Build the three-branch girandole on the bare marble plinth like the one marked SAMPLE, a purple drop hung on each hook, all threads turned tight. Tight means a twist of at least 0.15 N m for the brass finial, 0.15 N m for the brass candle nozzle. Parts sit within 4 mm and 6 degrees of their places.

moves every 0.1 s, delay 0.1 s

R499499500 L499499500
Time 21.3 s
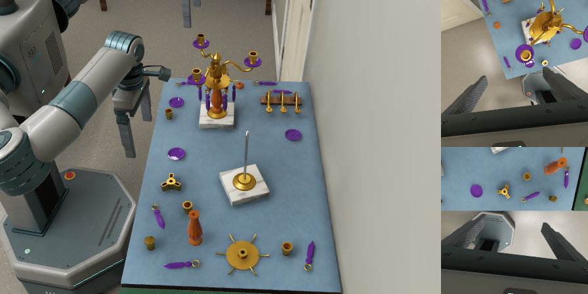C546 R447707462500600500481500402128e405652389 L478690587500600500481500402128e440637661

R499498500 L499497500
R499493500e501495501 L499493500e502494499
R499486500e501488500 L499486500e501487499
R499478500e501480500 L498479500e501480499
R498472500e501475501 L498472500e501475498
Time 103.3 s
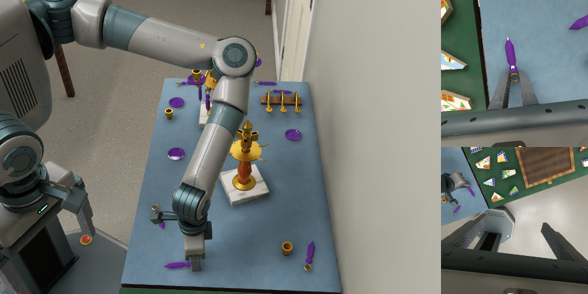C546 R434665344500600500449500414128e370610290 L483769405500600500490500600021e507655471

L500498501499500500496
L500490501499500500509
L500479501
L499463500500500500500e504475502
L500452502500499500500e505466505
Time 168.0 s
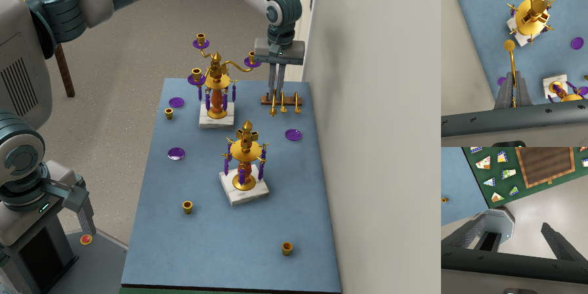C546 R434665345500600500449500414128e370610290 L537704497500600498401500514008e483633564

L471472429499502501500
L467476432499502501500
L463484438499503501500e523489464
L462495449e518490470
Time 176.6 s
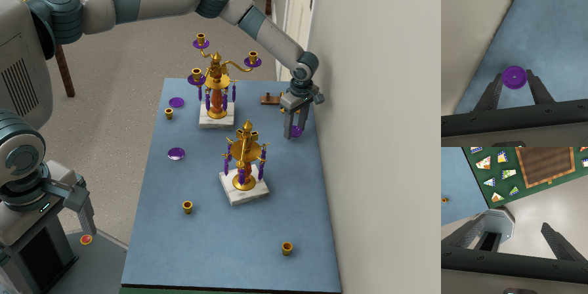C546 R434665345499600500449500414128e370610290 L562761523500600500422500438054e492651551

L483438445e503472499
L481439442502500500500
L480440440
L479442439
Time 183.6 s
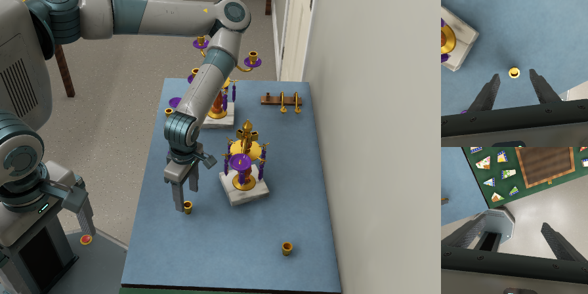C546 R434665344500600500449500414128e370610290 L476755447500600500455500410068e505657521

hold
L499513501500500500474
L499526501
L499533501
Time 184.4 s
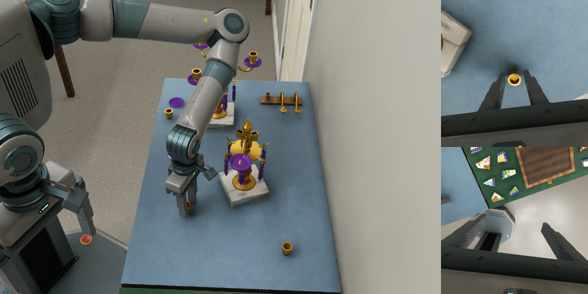C546 R434665344500600500449500414128e370610290 L476766447500600500455500411042e504663520

L499500500
hold
hold
L500499500500500500478
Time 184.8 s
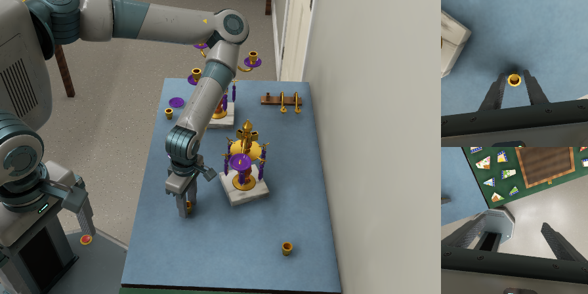C546 R434665344500600500449500414128e370610290 L476766447500600500455500411042e503664520

hold
hold
L499499500
L499492500500499500500
L500481501500497500492e502489501
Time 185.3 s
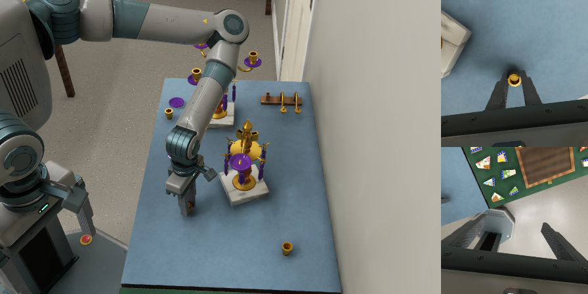C546 R434665344500600500449500414128e370610290 L477766447500600500455500411027e503664520

L504464500500491499500e504479505
L509446500500482499500e504470508
L515432498500473499500e504463509
L520423497501465499500
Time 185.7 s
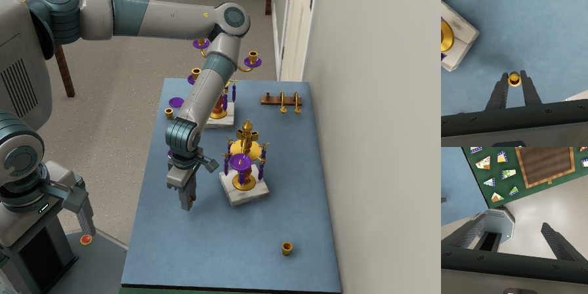C546 R434665344500600500449500414128e370610290 L478757447501600500463500407027e504658521

L522419495501460499500
L521417493501457499500
L521417491501456498500e504457496
Re501501500 L523418490502456498500e504456492
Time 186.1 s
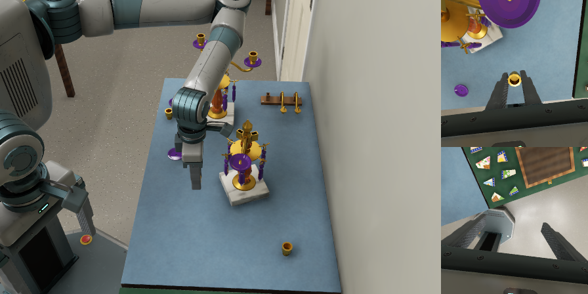C546 R434665344500600500449500414128e370610290 L485731445502600501505501400027e505645525

L531422490502457499500e502457491
Re501499500 L541429492502459499500e500463493
L549443494502463499500e500471496
L553460498501469499500
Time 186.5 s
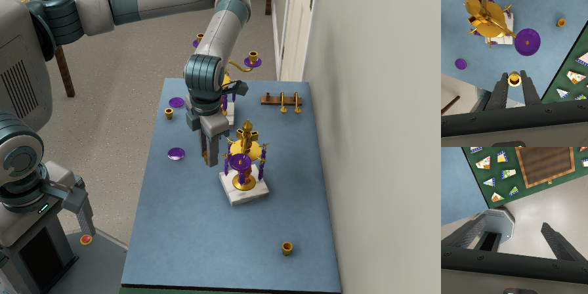C546 R434665344500600500449500414128e370610290 L495706442502600504552502415027e506631523

L546482500501478499500
L532501501
L518509501500495499500
L507509501
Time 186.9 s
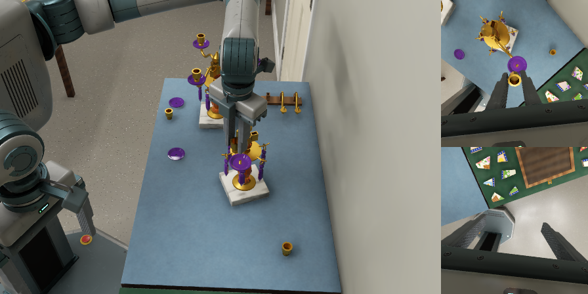C546 R434665344500600500449500414128e370610290 L510696441501600506575503434027e506627522

hold
hold
hold
hold
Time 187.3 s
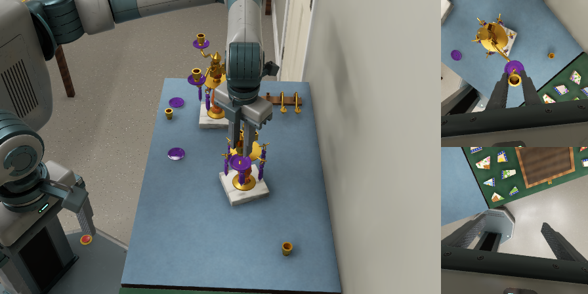C546 R434665344500600500449500414128e370610290 L512699441501600506576503435027e506628522

L499505501
L499510503
L498514503
L499513502
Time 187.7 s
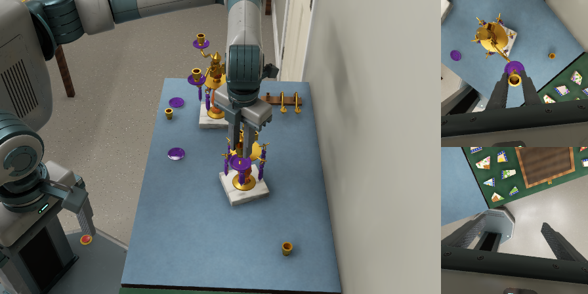C546 R434665344500600500449500414128e370610290 L512701442501600506576503435027e506629523

L499512501
L499511501
L499510501
L499508501
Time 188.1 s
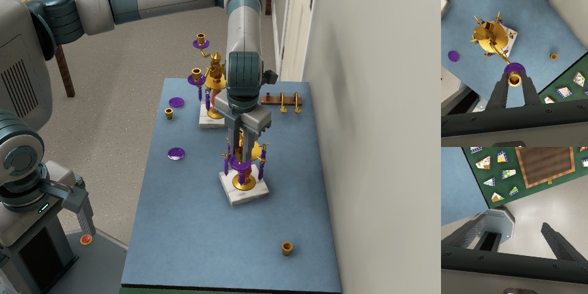C546 R434665344500600500449500414128e370610290 L512705442501600506576503434027e506631523

L499505501
hold
hold
hold
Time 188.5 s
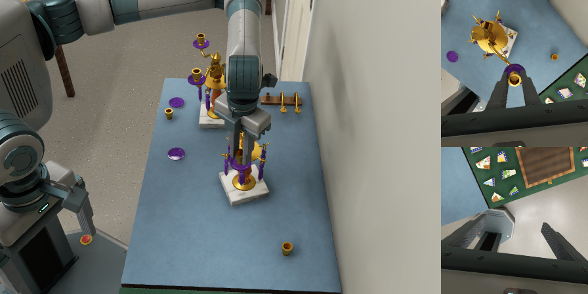C546 R434665344500600500449500414128e370610290 L512707442501600506575503434027e506633523

hold
L499499500501523501500
L499499500501546503500e501498497
L499499500501564504500
L499499500501570504500
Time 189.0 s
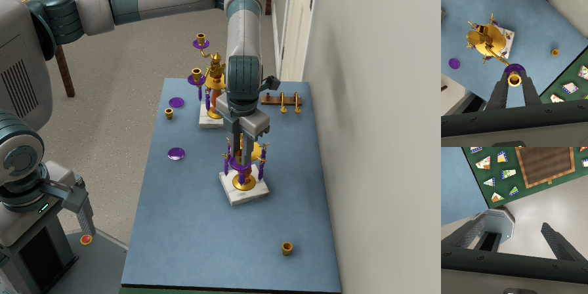C546 R434665344500600500449500414128e370609290 L512708442501600506561504421027e506633523

L499499500501572504500e501501497
L499499501501573504500
L499499501502573504500
L499499501502573504500e501499497
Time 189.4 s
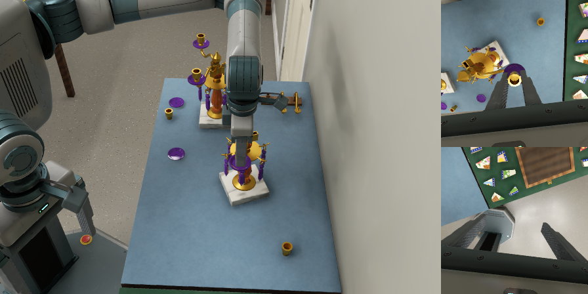C546 R434665344500600500449500414128e370609290 L512708442501600506485506401027e506633523

L499499501502573504500
L499499501501573504500
L500499501501573504500e501498497
Re502503500 L500499501501573504500
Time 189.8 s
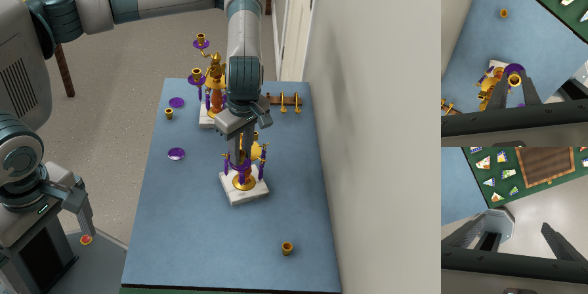C546 R434665344500600500449500414128e370609290 L512708442501600506417504445027e506633523

L500499501501573503500e500497499
Re502504501 L499500501501573503500
L499499502501572504500
L499499502501572504500
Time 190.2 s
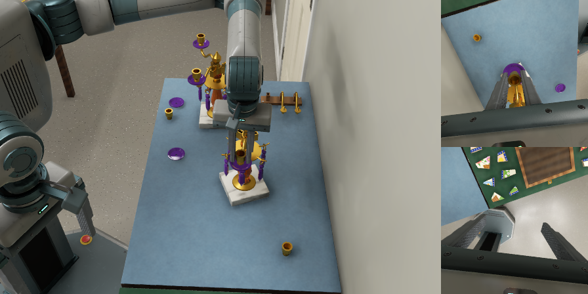C546 R434665344500600500449500414128e370610290 L512708442501600506403500524027e506632523

L499499501501573504500
L499499501501573504500
L499499501501573504500
L499499501501573504500
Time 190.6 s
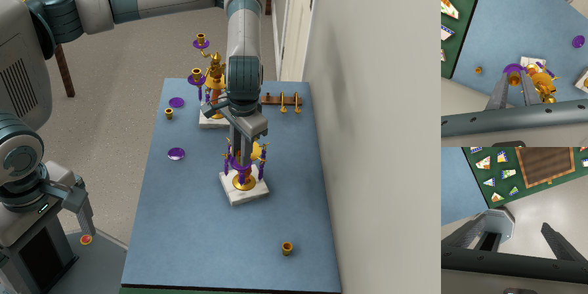C546 R434665344500600500449500414128e370609290 L512708442501600506452495588027e506632523

L499499501501573504500e501501497
L499499501501573504500
L499499501501573504500
L499499501502573504500e501500496
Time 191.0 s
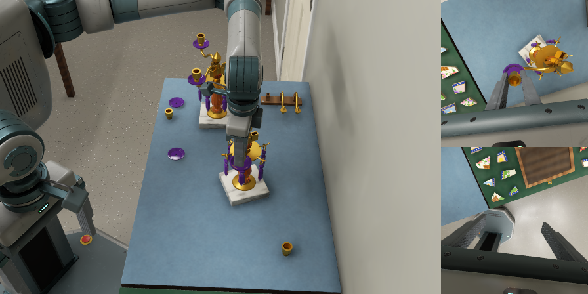C546 R434665344500600500449500414128e370609290 L512708442501600506533494594027e506633523

L499499501502571504500
L499499501501554503500
L499498501501532502500
hold
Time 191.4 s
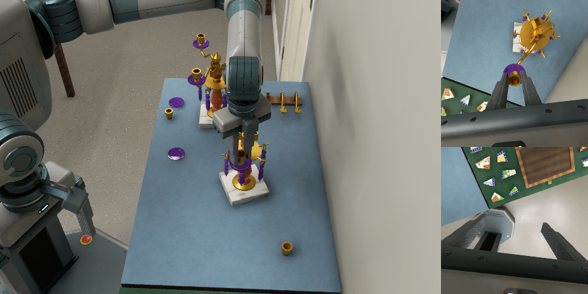C546 R434665344500600500449500414128e370609290 L512708442501600506590496543027e506633523

hold
L499499500
hold
L499499500499492499512
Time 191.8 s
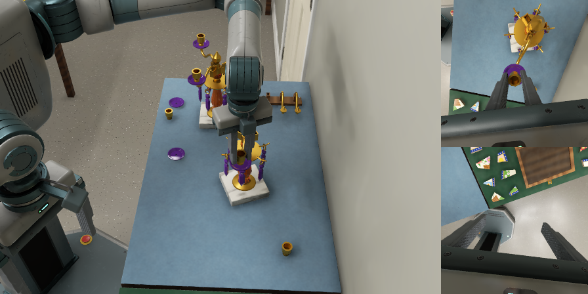C546 R434665344500600500449500414128e370609290 L512708442501600507594497533027e506633523

L499499500499471498500e500497500
L499499500499449496500
L499499500499433496500
L499499500499427496500
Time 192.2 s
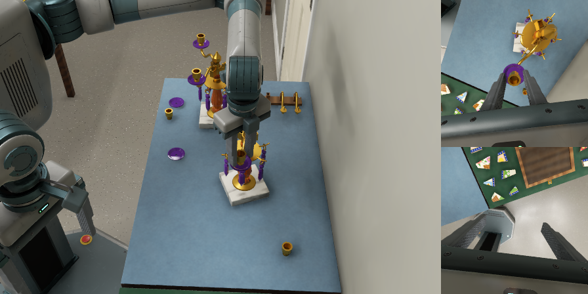C546 R434665344500600500449500414128e370609290 L512708442501600506577495563039e506632523

L499500501499425496500e500499499
L499499501499425495500
L499499501499426495500
L499498500499427495500
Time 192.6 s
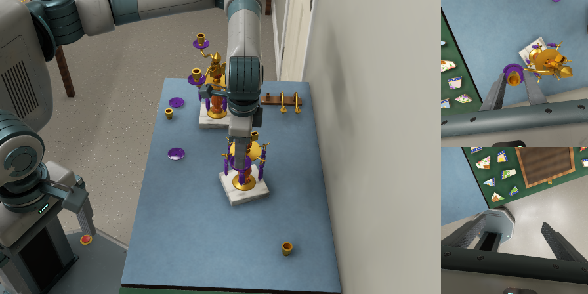C546 R434665344500600500449500414128e370610290 L512708442501600506503494600039e506632523

L499499500499428496500
L499499500499428496500e501499498
L499499500499428496500
L499499501499427496500
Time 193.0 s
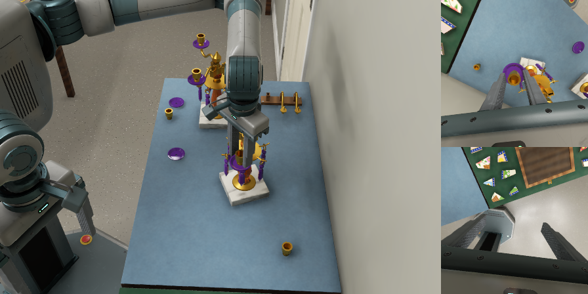C546 R434665344500600500449500414128e370610290 L512708442501600506429497570039e506633523

L498500501499427496500
L499500501499426496500e500500499
Re501501500 L499499500499425496500
L499499500499424496500
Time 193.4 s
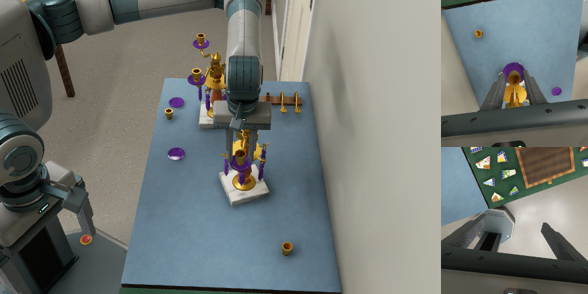C546 R434665344500600500449500414128e370610290 L512708442501600506400502494039e506633523

L499498500499425496500
L499500501500426496500
L499499501499427496500
L499499500499428496500
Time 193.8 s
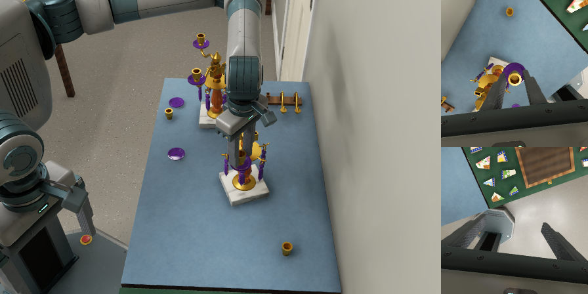C546 R434665344500600500449500414128e370609290 L512708442501600506439505421039e506632523

L499499500499427495500
L499499500499426496500e501501496
L499499500499425496500
L499499500499426496500
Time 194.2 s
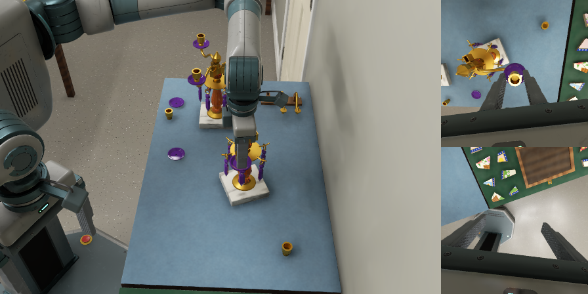C546 R434665344500600500449500414128e370609290 L512708442501600506518506402039e506633523

L499499501499442496500
L499499501500465497500
L499499501500485499500
hold
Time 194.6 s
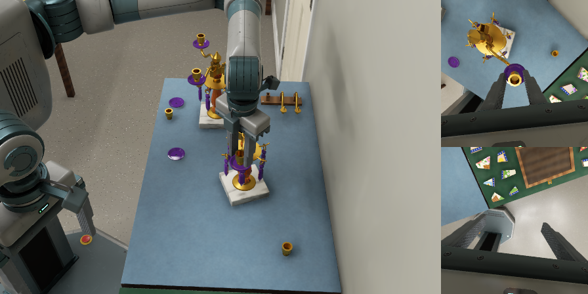C546 R434665344500600500449500414128e370609290 L512708442501600506571503429039e506633523

L499499500
hold
L499499500500507500483e500496499
L499499500500529501500
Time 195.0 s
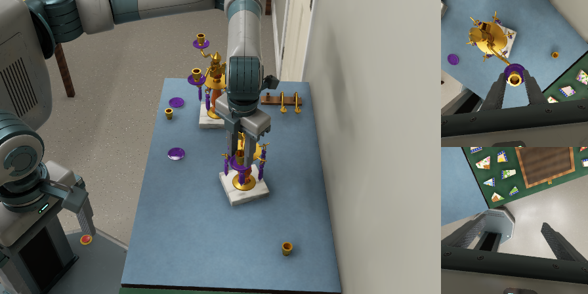C546 R434665344500600500449500414128e370609290 L512708442501600506572504431039e506633523

L499499500500551503500
L499499501501567504500
L499499501501573504494e501499497
L499499501501575504500
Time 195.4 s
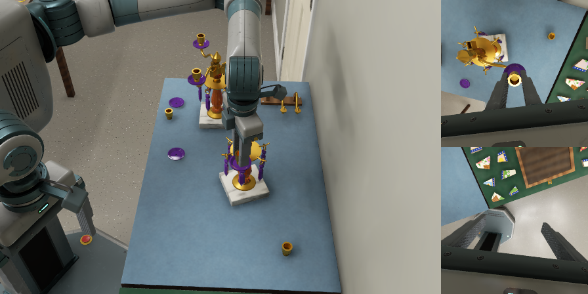C546 R434665344500600500449500414128e370610290 L512708442501600506525505403028e506633523

L499499501501575504500
L499500501501575504500
L499499501502574504500e501499497
L499499501501574504500
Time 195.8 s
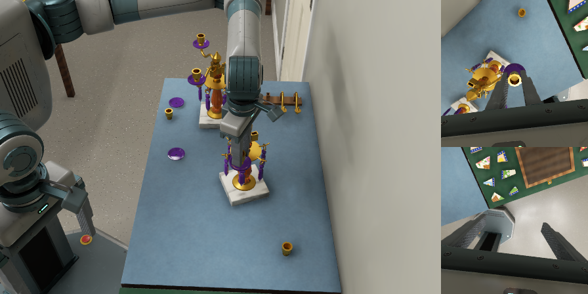C546 R434665344500600500449500414128e370609290 L512708442501600505443505418028e506633523

L499499501501574504500
L499499501501575504500e501500496
L499499501501576504500
L500499501501576504500
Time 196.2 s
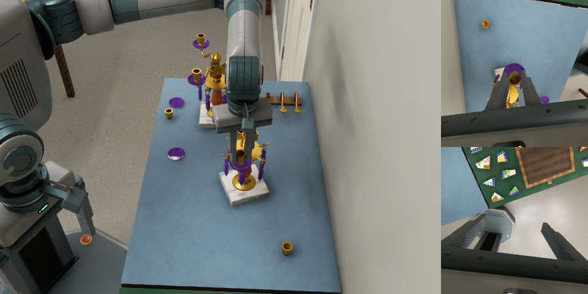C546 R434665344500600500449500414128e370609290 L512708442501600506401501488028e506633523

L500500501501576504500e501500497
L500500501501576504500
L499500501501575504500
L499500501501574504500
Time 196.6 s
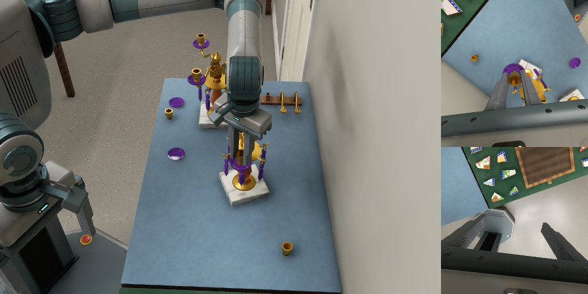C546 R434665344500600500449500414128e370609290 L512708442501600506427496568028e506633523

L499499501501574504500e500498500
L499499501501574504500
L499499501501575504500
L499499501501575504500
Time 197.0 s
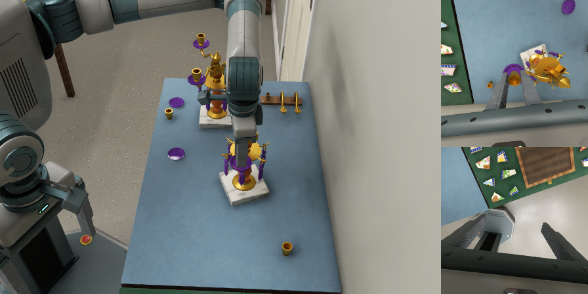C546 R434665344500600500449500414128e370609290 L512708442501600506502494600028e506632523

L499499501501576504500e500498499
L499499501501576504500
L499499501501572504500
L499498501501552503500
